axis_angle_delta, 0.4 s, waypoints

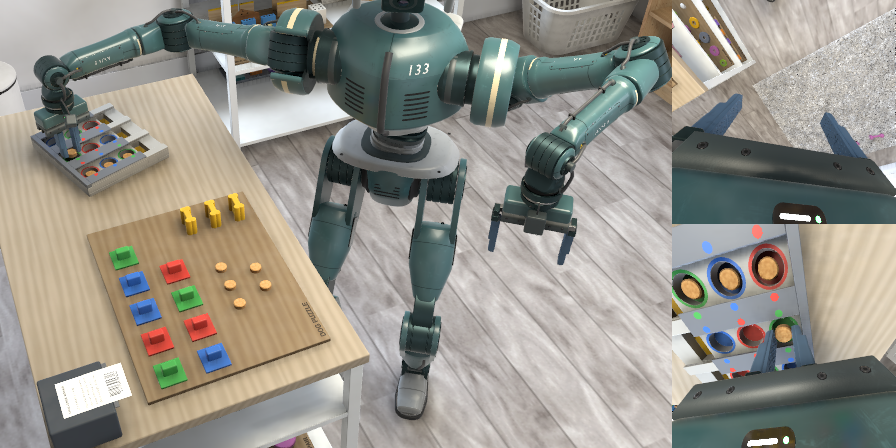R 195 -728 900, 0 0 -100, 86 -51 0, 23. L 441 327 1086, 0 0 -100, 0 100 0, 110. Base. Camera 1539 248 2092, -72 -18 -67, -26 97 2

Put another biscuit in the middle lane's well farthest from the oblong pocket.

right position: 0.0 0.0 -1.2; rotation: -0.53 -0.82 -0.21 0.2; gripper: 2.0
left position: 0.0 0.0 0.0
base: 0.0 0.0 0.0
